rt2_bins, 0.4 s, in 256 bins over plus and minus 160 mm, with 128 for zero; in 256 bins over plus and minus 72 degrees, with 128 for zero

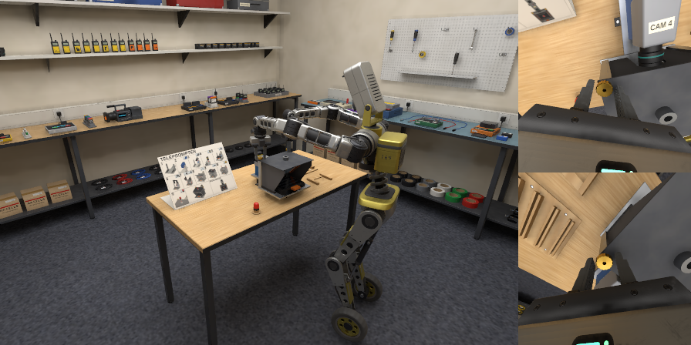R 521 -34 236, 0 0 -100, -59 81 0, 37. L 588 178 236, -1 0 -100, -68 -73 1, 37. Base. Camera -322 1621 874, 49 -77 -39, -84 -53 -1

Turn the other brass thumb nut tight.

0 128 128 128 128 128 97 255 128 128 128 128 128 97 254 128 128 128
